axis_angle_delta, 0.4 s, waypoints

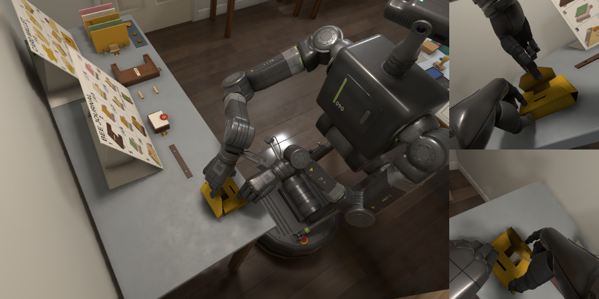R 497 -30 879, -22 -8 -97, 91 33 -24, 58, tips 15 -2 125, 15 97 125, 6 44 74, -10 40 66, -21 39 59. L 443 17 833, 47 -1 -88, -87 -17 -46, 8, tips 15 -30 124, 15 -64 125, 6 -44 75, -10 -40 66, -22 -39 60. Base. Camera 755 302 1738, -32 -44 -84, -88 47 9

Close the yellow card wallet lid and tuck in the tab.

right position: 0.3 -0.2 0.0; rotation: 0.00 0.04 1.00 4.0; gripper: 5.7; thumb: 0.0 0.0 0.0; index: 0.0 -0.2 0.1; middle: 0.0 0.0 0.0; ring: 0.0 0.0 0.0; little: 0.0 0.0 0.0
left position: 0.0 0.0 -0.2; rotation: -0.15 0.94 0.30 0.2; gripper: 0.5; thumb: 0.0 -0.2 0.0; index: 0.0 0.4 0.0; middle: -0.1 0.0 0.0; ring: -0.1 0.0 0.0; little: 0.0 0.0 0.0
base: 0.0 0.0 0.0
